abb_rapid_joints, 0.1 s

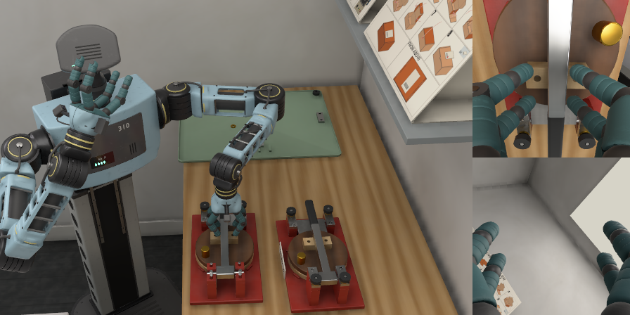R joints 65 27 -25 111 -1 29 120, 350 -68 679, -25 60 75, 29 -70 66, 99, tips 19 -58 131, 19 58 131, -19 58 131, -19 -58 131. L joints 93 58 -96 122 89 -86 122, 403 192 111, 0 -1 -100, -53 -85 1, 34, tips 18 25 131, 19 -25 131, -19 -25 131, -19 25 131. Torso joints 729. Base. Camera 1368 -416 1282, -65 43 -63, 56 83 0
T_ROB_R: MoveAbsJ [65.2,27.5,-25.4,111.4,-1.0,28.7,120.1], vmax, fine, tool0;
T_ROB_R: g_MoveTo 99.5;
T_ROB_R: Set_thumb [18.6,-57.8,130.9];
T_ROB_R: Set_index [18.6,57.9,131.3];
T_ROB_R: Set_middle [-18.6,57.9,131.0];
T_ROB_R: Set_ring [-18.6,-58.0,131.1];
T_ROB_L: MoveAbsJ [92.7,58.2,-95.6,122.0,89.3,-85.7,122.0], vmax, fine, tool0;
T_ROB_L: g_MoveTo 33.8;
T_ROB_L: Set_thumb [18.4,25.1,130.7];
T_ROB_L: Set_index [18.6,-24.9,131.1];
T_ROB_L: Set_middle [-18.6,-24.6,130.7];
T_ROB_L: Set_ring [-18.6,24.8,130.7];
Set_torso [729.0];
Set_base [0.0,0.0,0.0];

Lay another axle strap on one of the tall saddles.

T_ROB_R: MoveAbsJ [64.8,27.5,-25.3,111.7,-1.1,28.6,119.9], vmax, fine, tool0;
T_ROB_R: Set_thumb [18.6,-58.2,130.9];
T_ROB_R: Set_index [18.6,57.8,131.3];
T_ROB_R: Set_middle [-18.6,57.3,131.2];
T_ROB_L: MoveAbsJ [93.8,72.4,-95.8,127.1,89.7,-87.1,113.0], vmax, fine, tool0;
T_ROB_L: g_MoveTo 34.8;
T_ROB_L: Set_thumb [18.4,25.3,130.7];
T_ROB_L: Set_index [18.6,-25.2,131.1];
T_ROB_L: Set_middle [-18.6,-25.0,130.6];
T_ROB_L: Set_ring [-18.6,25.1,130.7];
Set_torso [731.1];
